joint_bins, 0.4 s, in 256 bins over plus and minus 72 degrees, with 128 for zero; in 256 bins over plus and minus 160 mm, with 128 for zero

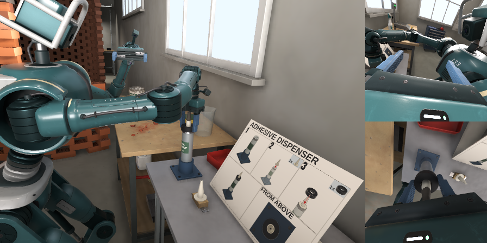R joints 95 6 -84 69 -88 97 -150, 513 17 208, 1 1 -100, 54 -84 0, 55. L joints 45 48 5 121 -41 79 -20, 300 170 455, -11 -99 -11, -99 11 2, 110. Torso joints 331. Base. Camera 235 -826 543, 27 90 -33, 96 -27 5

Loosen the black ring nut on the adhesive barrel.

128 128 128 128 127 127 114 105 128 128 128 128 128 128 128 255 128 128 128 128
